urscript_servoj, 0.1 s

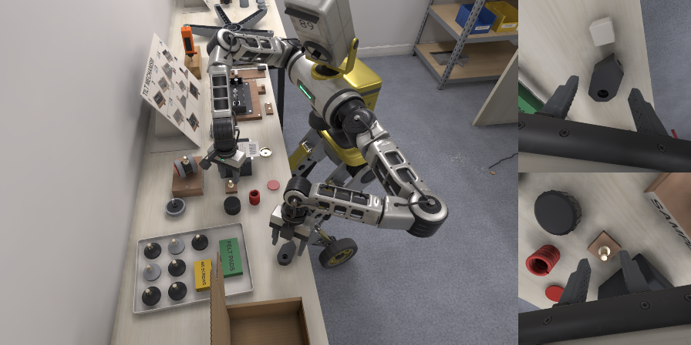R joints 115 -6 -118 80 -57 67 -146, 417 81 65, 1 0 -100, 63 -78 0, 40. L joints 62 87 -62 128 78 -89 81, 346 373 47, 14 12 -98, -66 75 0, 68. Torso joints 283. Base. Camera 575 766 893, -23 -61 -76, -92 38 -3
servoj([2.0124, -0.1098, -2.0616, 1.3879, -1.0016, 1.1745, -2.5531]) # right
rq_move(162) # right
servoj([1.0741, 1.5185, -1.0818, 2.2257, 1.3619, -1.5488, 1.4174]) # left
rq_move(98) # left
set_torso([0.283])
set_base([0.000, 0.000, 0.0000])

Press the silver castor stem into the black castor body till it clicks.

servoj([1.9789, -0.1250, -2.0883, 1.3891, -1.0324, 1.1390, -2.5281]) # right
servoj([1.0288, 1.5107, -1.1132, 2.2080, 1.3187, -1.4957, 1.4262]) # left
set_base([0.000, 0.000, -0.0001])
